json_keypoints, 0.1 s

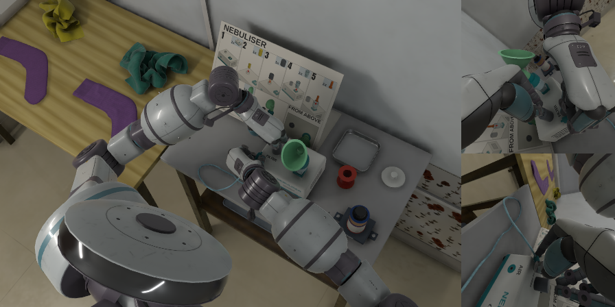R 538 271 880, 69 15 -71, -22 98 0, 0, tips 18 43 153, 24 74 155, 9 54 84. L 588 245 937, 22 -5 -98, -21 97 -9, 0, tips 21 -50 152, 25 -66 156, 9 -54 85. Base. Camera 102 -289 2220, 26 41 -88, 74 -66 -9
{"right": {"points": [455.2, 252.2, 965.5, 539.7, 260.6, 880.2, 535.4, 280.4, 880.2], "thumb": [17.5, 43.3, 152.6], "index": [24.1, 73.7, 155.4], "middle": [8.9, 54.2, 84.4]}, "left": {"points": [561.7, 250.7, 1054.0, 585.5, 255.0, 936.0, 589.7, 235.5, 937.8], "thumb": [20.6, -49.5, 152.4], "index": [25.4, -65.9, 155.5], "middle": [9.0, -54.1, 84.9]}, "base": [0.0, 0.0, 0.000]}

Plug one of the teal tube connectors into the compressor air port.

{"right": {"points": [455.6, 252.3, 957.9, 539.7, 260.7, 872.2, 535.4, 280.2, 872.2], "thumb": [21.8, 47.0, 152.3], "index": [23.9, 70.9, 154.8], "middle": [8.9, 54.2, 84.2]}, "left": {"points": [562.7, 251.4, 1053.5, 586.2, 255.4, 935.5, 590.4, 236.0, 937.4], "thumb": [21.1, -52.4, 152.1], "index": [25.7, -63.6, 154.2], "middle": [9.0, -54.1, 84.8]}}
